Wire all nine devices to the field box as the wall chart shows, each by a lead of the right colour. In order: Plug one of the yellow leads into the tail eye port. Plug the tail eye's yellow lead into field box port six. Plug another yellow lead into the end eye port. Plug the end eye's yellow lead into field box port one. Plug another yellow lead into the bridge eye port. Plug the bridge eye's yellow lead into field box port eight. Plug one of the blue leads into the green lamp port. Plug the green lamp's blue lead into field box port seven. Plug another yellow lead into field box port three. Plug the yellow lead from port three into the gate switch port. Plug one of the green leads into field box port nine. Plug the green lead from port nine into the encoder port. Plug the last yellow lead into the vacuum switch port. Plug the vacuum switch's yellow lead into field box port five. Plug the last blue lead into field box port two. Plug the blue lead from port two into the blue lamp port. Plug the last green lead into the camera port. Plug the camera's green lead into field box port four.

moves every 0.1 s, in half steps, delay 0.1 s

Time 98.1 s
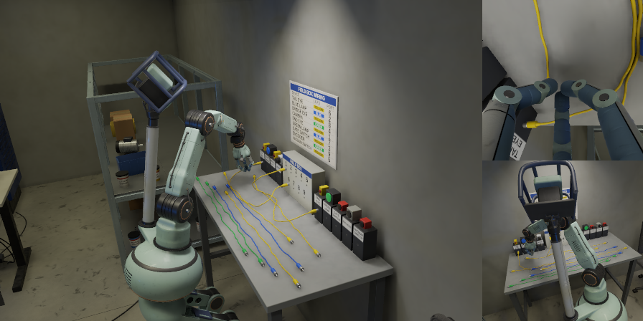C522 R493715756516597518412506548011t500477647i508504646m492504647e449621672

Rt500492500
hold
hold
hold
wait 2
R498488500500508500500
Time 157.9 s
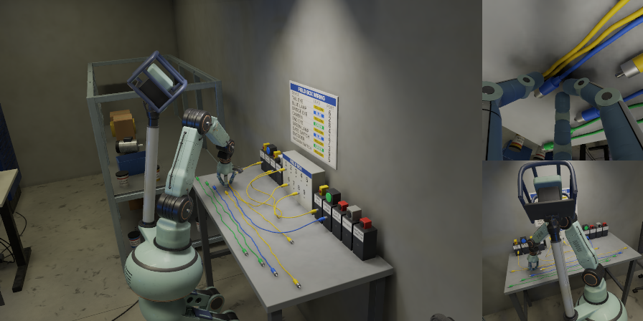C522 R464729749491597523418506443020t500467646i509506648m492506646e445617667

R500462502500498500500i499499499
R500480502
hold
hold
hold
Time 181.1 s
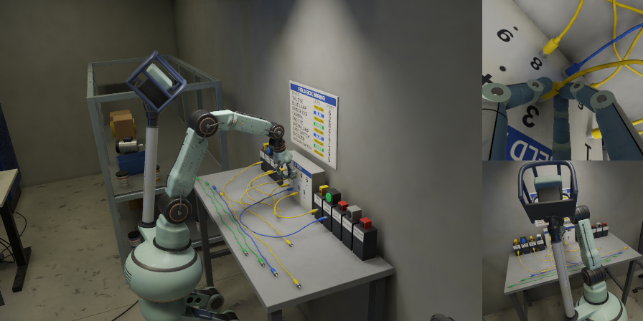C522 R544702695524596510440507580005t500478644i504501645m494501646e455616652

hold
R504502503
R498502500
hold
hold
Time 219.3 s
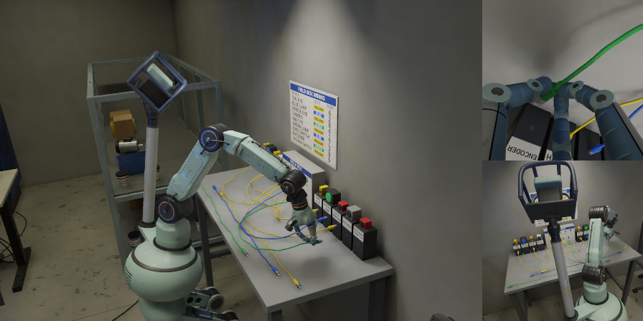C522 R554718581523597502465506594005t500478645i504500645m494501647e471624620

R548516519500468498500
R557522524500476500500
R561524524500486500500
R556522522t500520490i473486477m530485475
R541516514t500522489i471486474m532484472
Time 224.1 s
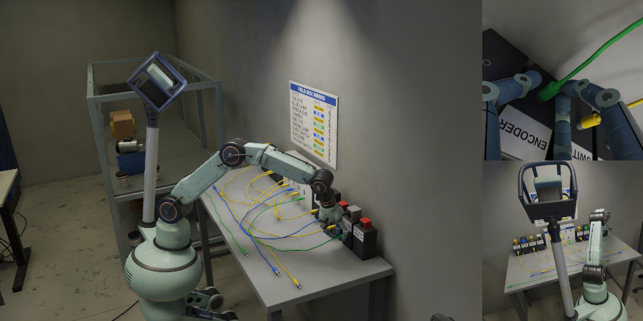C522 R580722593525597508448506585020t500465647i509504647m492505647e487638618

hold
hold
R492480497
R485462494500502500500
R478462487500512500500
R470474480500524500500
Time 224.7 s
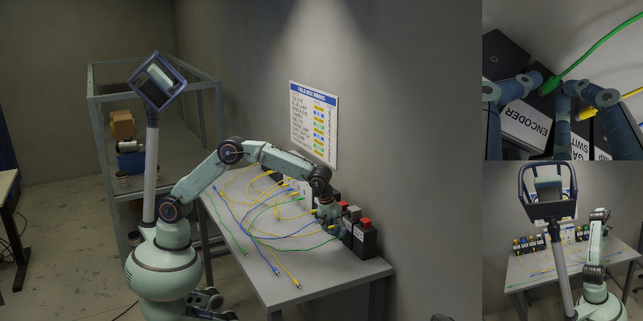C522 R577716591525597507452507587020t500466646i509504647m492505647e483635619

R463480475502532502500
R459482472502534502500
R458486468500536500500
R460490466500536500500
R460492464500536502500
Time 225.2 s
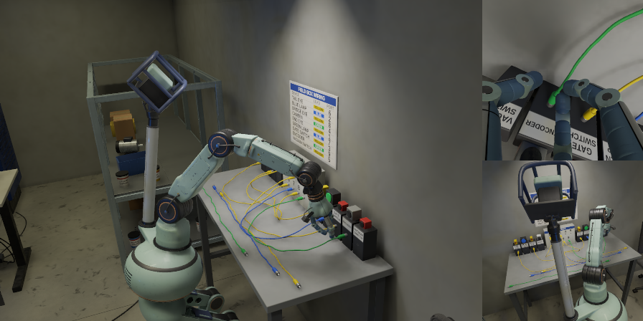C522 R567712583526597499482506598020t500466646i509504647m492505647e475627620

R463496463500536502500
R463500461500536502500
R465500459500536500500
R466502457500536500500
R467504459500536502500
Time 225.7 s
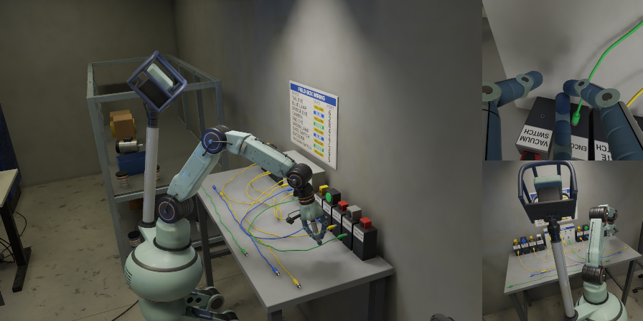C522 R557712572524597491516505599020t500466646i509504647m492505647e470624619

R467504457500536502500
R467506457500536502500
R467508459500536500500
R467510459500536500500
R467512459500536502500
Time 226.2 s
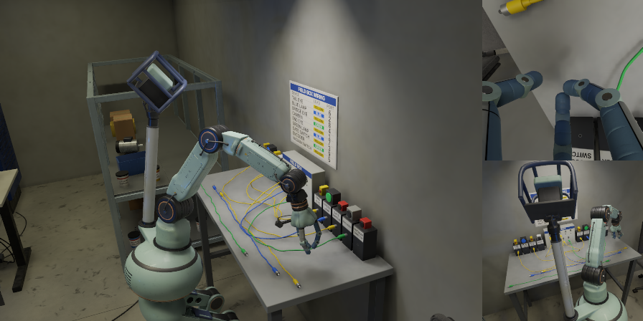C522 R547713560519597484548505587020t500466646i509504647m492505647e468623617

R469516461500536502500
R469518461500536500500
R469520461500536500500
R471522464500534502500
R473522464500532502500
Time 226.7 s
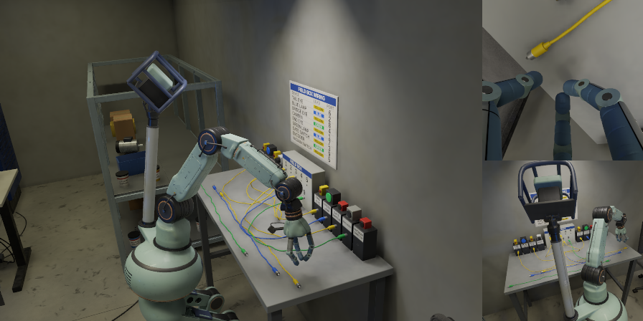C522 R539718550512597479574505567020t500466646i509504647m492505647e469624614

R479518473500526500500
R486514482500518500500
R493508491500510500500
hold
hold
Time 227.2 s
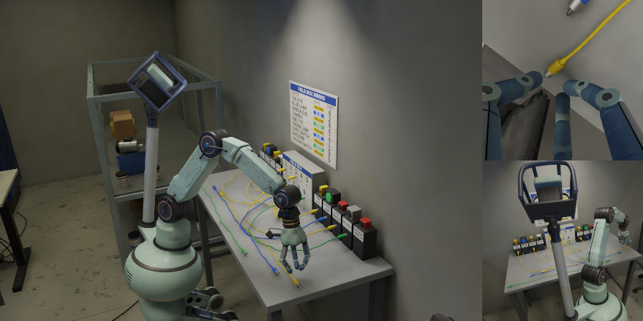C522 R535721545509597478583505555020t500466646i509504647m492505647e470625611

R500520500
R500540498498500502500
R500550498
R500550498
R500544500
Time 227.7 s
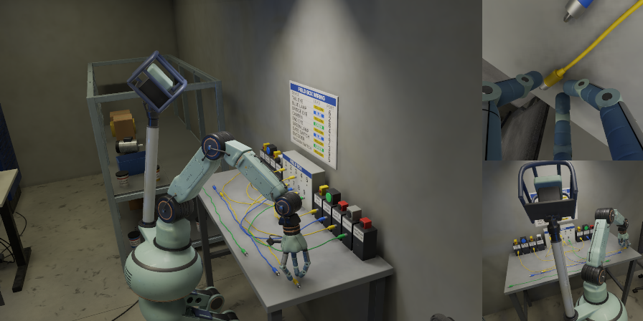C522 R535731545508597477583506555020t500466646i509504647m492505647e473628609

R502532500500502500500
R500518500i501502501
Ri506505503
R498514498i509509505
Ri512512506m500502501
Rt500504500i499501502m504498500
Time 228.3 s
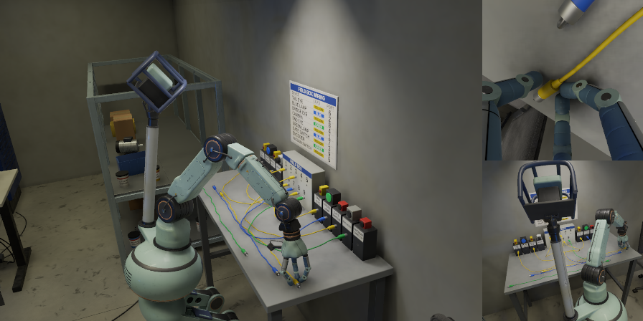C522 R535734545508597476584506554017t500466646i506503644m492505646e474629609

hold
Rt500504500i499500502
Rt500504500i498500502m505498500
Rt500504501
Rt500505500
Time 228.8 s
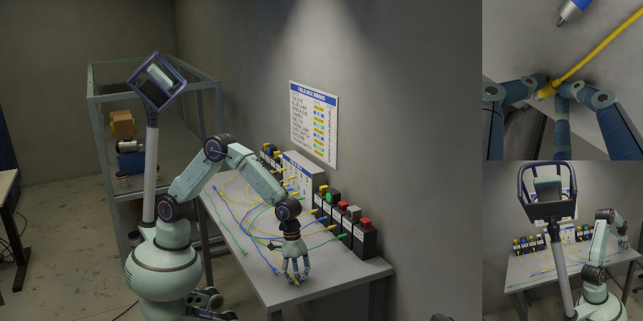C522 R536734545509597476584506554011t500472647i504501646m492503648e474629609

Rt500506498i493498496m510496494
Rt500518491i479490483m524487481
Rt500528484i469483468m535481466
Rt500529483i467482465m537481463
Rm537482465
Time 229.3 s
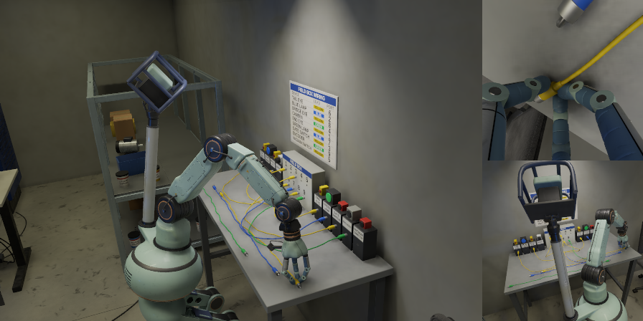C522 R536734545508597476584506554006t500476645i502500644m493500645e474629609

R498508500t500527485
R498490500
R498468500
R504446503500498500500t500525487i469484470m535484468
R509442507500496500500t500519491i475487478m529487476
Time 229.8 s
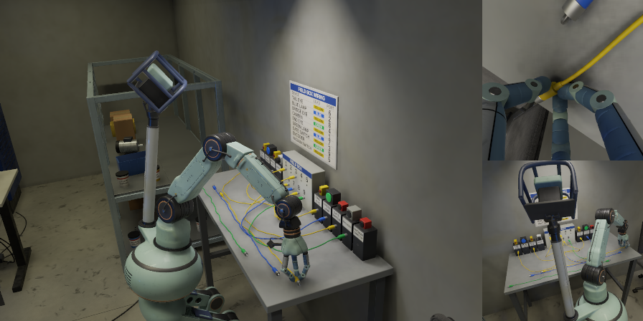C522 R536728545508597477584506555006t500477644i502500644m493500646e472627610

R513454510500484500500t500518492i475487480m528487478
R517470510500472502500
R518478513500466502500i475487479
R522482517500464500500m529487477
R522482519500464500500
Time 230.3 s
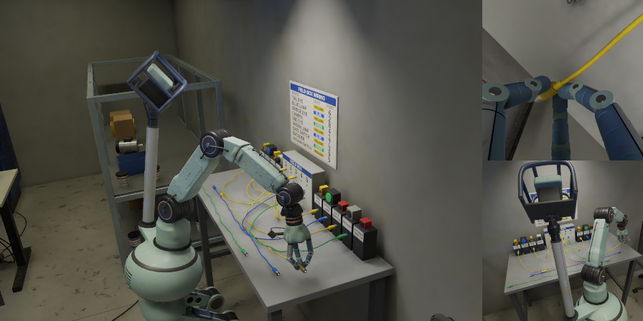C522 R541719549513597479568507573006t500476645i503500645m493500646e470625612

R524482519502464500500
R524486517502464500500
R524488517500464500500
R524488517500464500500
R524490517500464500500
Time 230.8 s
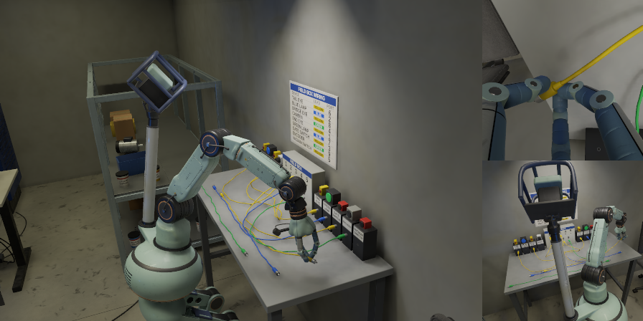C522 R547715554519597485539507592006t500476645i503500645m493500646e471625613

R526494518500464498500
R526496518500464498500
R526500518500462500500
R526502516500462500500
R526506516500464500500
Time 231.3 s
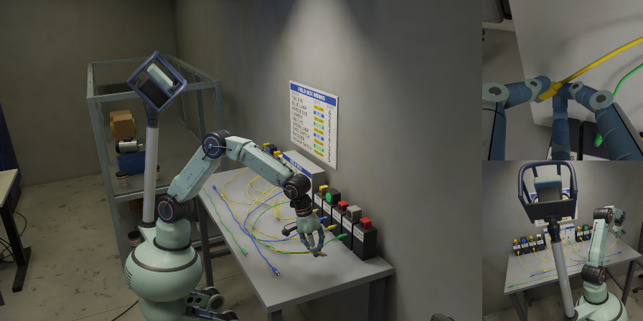C522 R554715559523597492505507600006t500476645i503500645m493500646e473627612

R528508516500464500500
R528510516500464500500
R526512516502464500500
R526512516502464500500
R528514516500464500500
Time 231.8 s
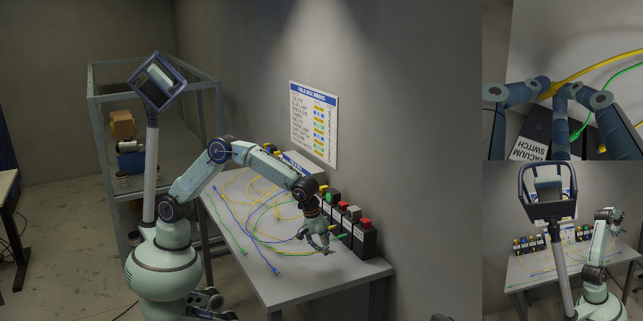C522 R562718563524597501471506596006t500476645i503500645m493500646e478632609

R528514516500464500500
R532516515500466498500
R544520518500474498500
R553524523500484500500
R553526523500492500500
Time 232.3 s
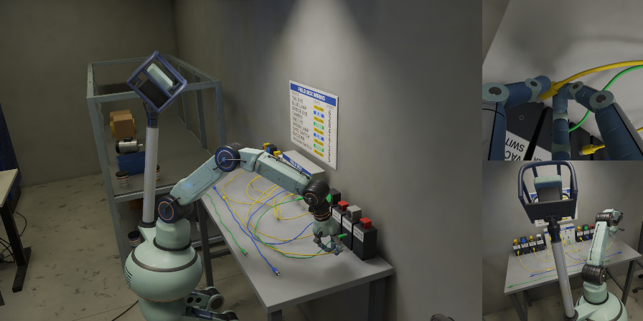C522 R573723569522597507447506584006t500476645i503500645m493500646e486641607

R546520516
R525510509
R508504503
hold
hold
R507490505500492498500
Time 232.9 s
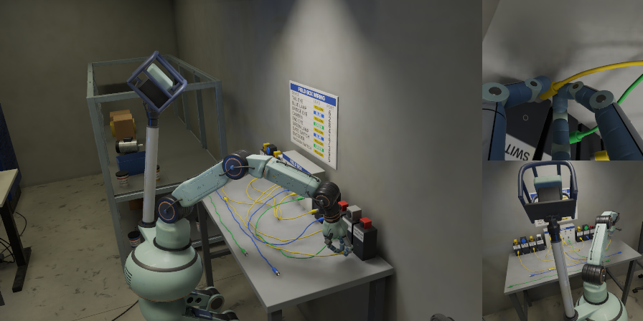C522 R579725571523597508446506584006t500476645i503500645m493500646e490646607

R516482512501486496500
R520486515501488496500
R518492513502494498500
R511496506t500517492
R504500501500498500500t500508497i477493484m526492482
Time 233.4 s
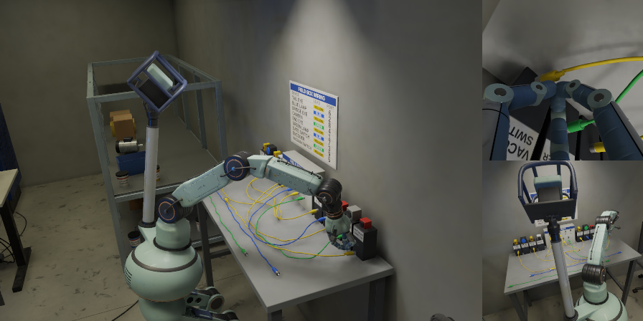C522 R583722574524597510440506580003t500485642i503495644m494496645e492648606

R500500500t500511495i473491480m529490478
Rt500495505i500507503m503506502
Rt500496505
Rt500497504
R504500501t500503501
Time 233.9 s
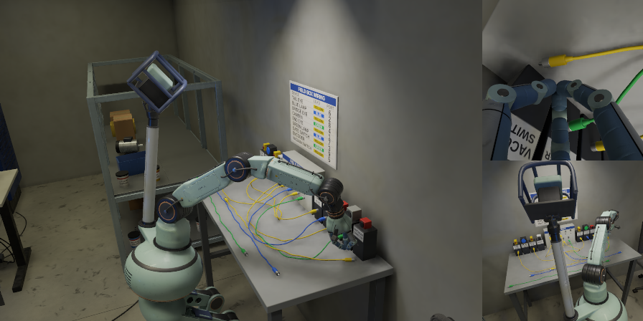C522 R583722574524597510439507579005t500481646i506500647m493502648e492649606

Rt500506500
Rt500506500
Rt500503500i500502499m501500498
Rt500485499i503503499m498502498
Rt500486499
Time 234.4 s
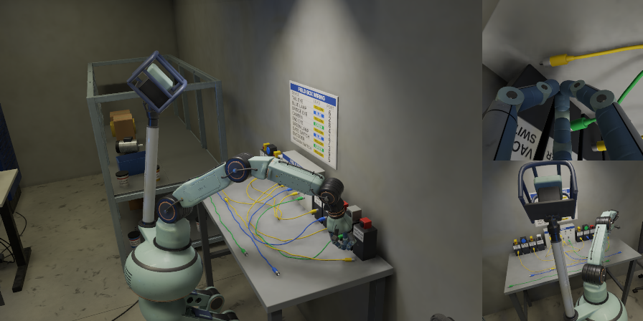C522 R584722574524597510439507579002t500487647i506502647m493503648e492649606

Rt500484500
Rt500490500
Ri500501500
hold
hold
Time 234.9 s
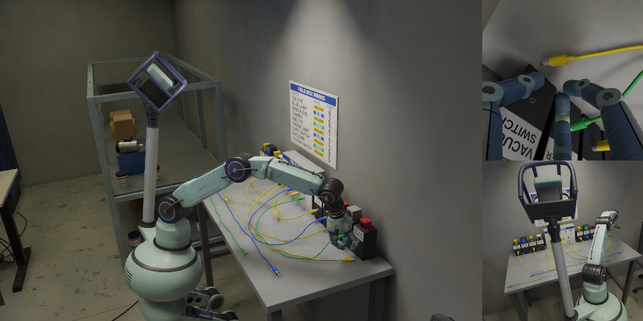C522 R584722574524597510439507579019t500467646i508505646m491505646e492649606

hold
hold
R502484502500502500500
R503468505500506502500
R507464509500510502500
R511470512500512502500
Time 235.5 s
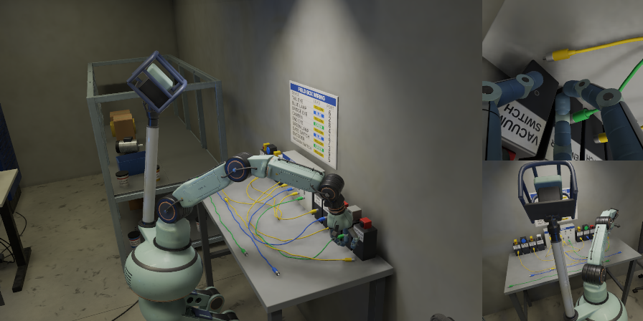C522 R584717575523597509442506582020t500466646i508505646m491505646e492649607

R507482507500510502500
hold
hold
R483494494t500511500i511507500m489506500
R463486487
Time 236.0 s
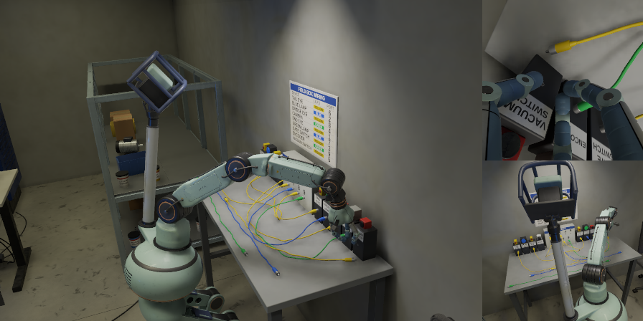C522 R584715575523597508446506584021t500469646i510506646m490506646e491647608

R444476480
R435474477
R442478480
R457484486i501500500
R479492491
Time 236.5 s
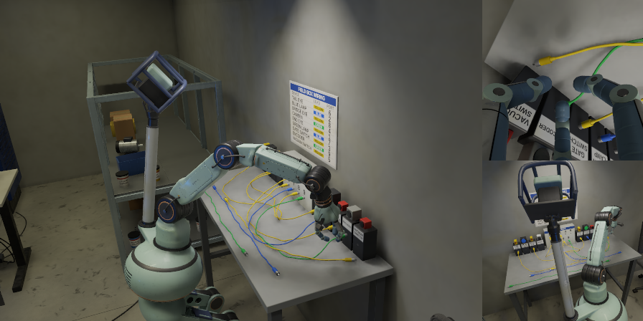C522 R570709570524597508446506584029t500477646i519512646m480511647e481635609

R494498497
hold
hold
R506508503500506500500
R514514504500512500500
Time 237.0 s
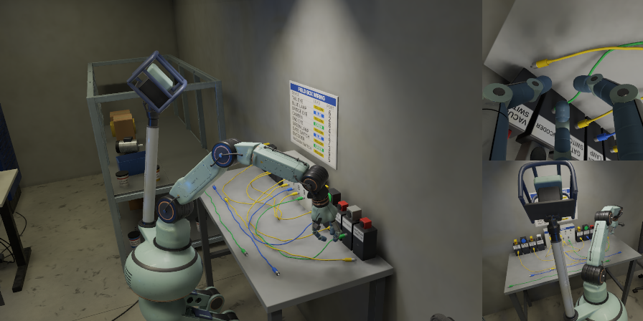C522 R569709570523597508447506585029t500477646i520511646m480511647e481635609

R523522507500520502500
R529528508500526500500
R533532511498530500500
R533532511498532500500
R533530511500530500500
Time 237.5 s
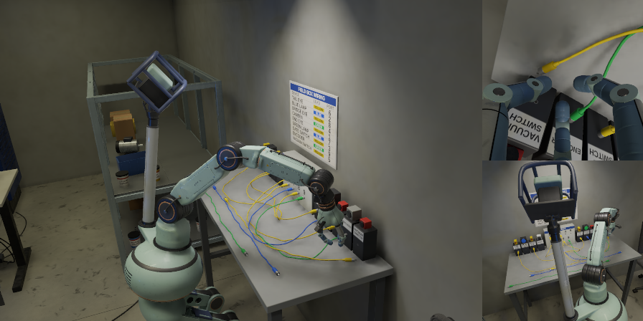C522 R577717572524597501469506595029t500477646i520511646m480511647e486640611

R531528510500528500500
R523524507500522500500
R515518506500514498500
R508508501500508498500
hold
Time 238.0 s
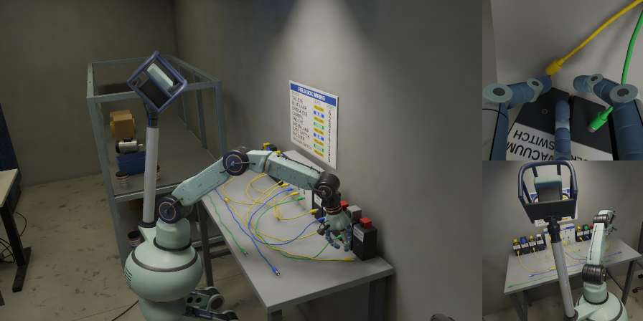C522 R582722574524597497487506599029t500477646i520511646m480511647e490644611

hold
hold
Rt500489500i491495501m509495501
hold
Ri490494500m510495500
Rm506497499
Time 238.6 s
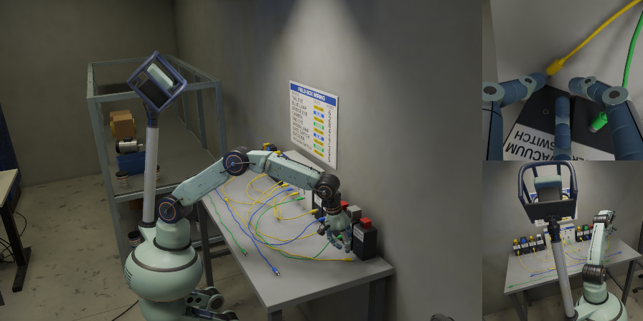C522 R583722574524597497487506599024t500467646i512507648m488507648e490644611

hold
hold
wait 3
R502518498
R502538498
R502550498
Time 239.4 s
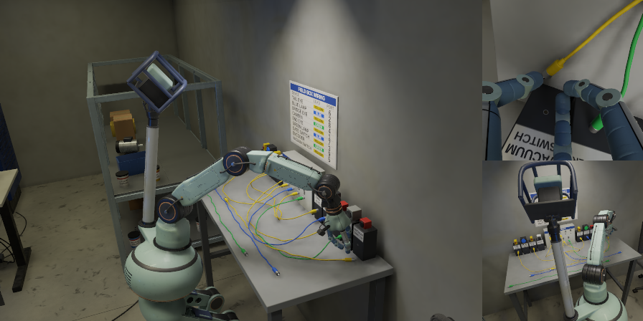C522 R583725573524597497487506599020t500466646i508505647m491505647e491646611

R502550498
R500542500
R500530500
R500518500
Ri506503503
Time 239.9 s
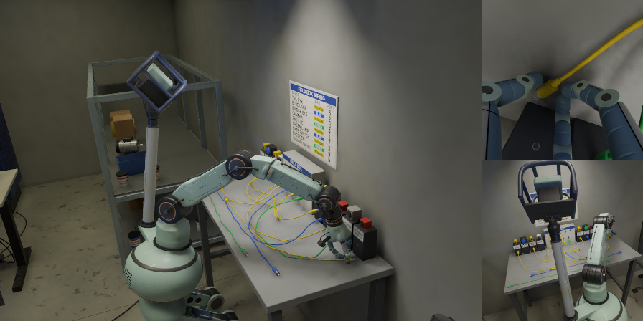C522 R583734573524597497487506599017t500466646i505503645m491505647e493648610

Ri509506505
Ri512508506m501501500
R500514498500500502500t500504500i499500502m504498500
hold
Rt500504500
Rt500504500i499500501m505497499
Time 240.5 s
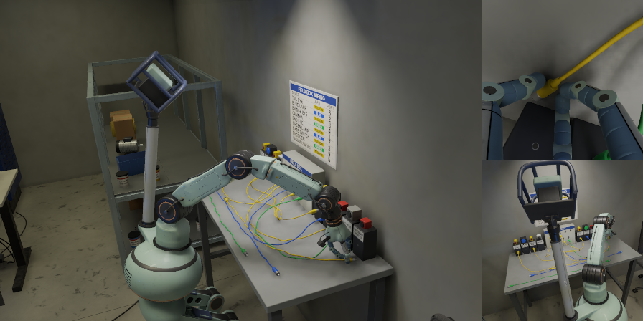C522 R583734574524597497487506599013t500470646i504502646m492504647e493648610

Rt500504500
Rt500504500m505498499
Rt500504498i495498497m508496495
Rt500516493i480489485m523487483
Rt500527486i469483470m535481468
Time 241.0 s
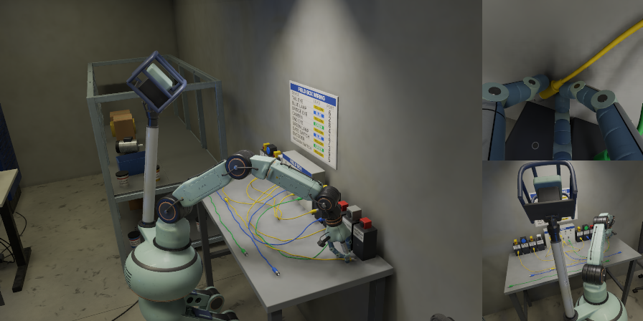C522 R583734574525597497487506599008t500475645i504501645m493502646e493648610

Rt500529484i466482465m537481463
Ri467482466m536482465
hold
hold
hold
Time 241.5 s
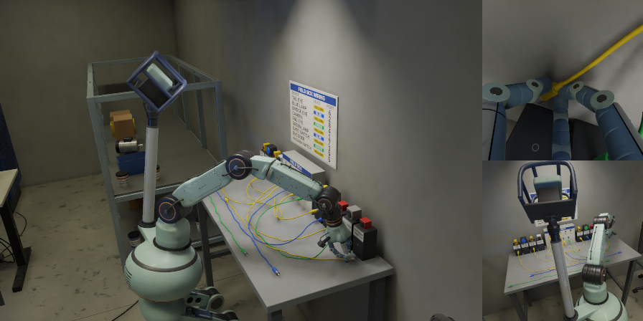C522 R583734573525597497487506599005t500478644i503501644m493501645e493648610

hold
hold
Rt500490500i499501499m504501498
Rt500482499i506504502m498504501
Rt500483499
Rt500488500m498506502
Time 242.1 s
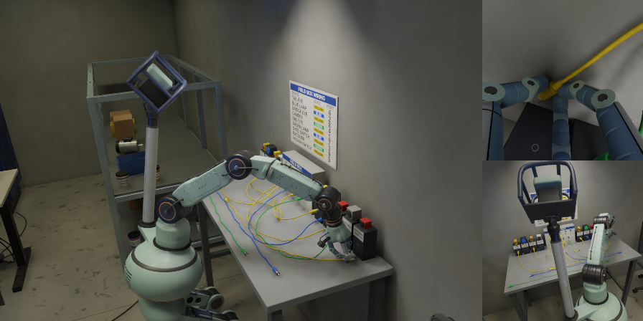C522 R583734573524597497487506599015t500466644i505500644m493502645e493648610

Rt500503501i507508505m497508504
Rt500509501i510512507m496510505
Rt500510500i512514507m496512505
Rt500506500i514516507m496512505
Ri516517507m495511504
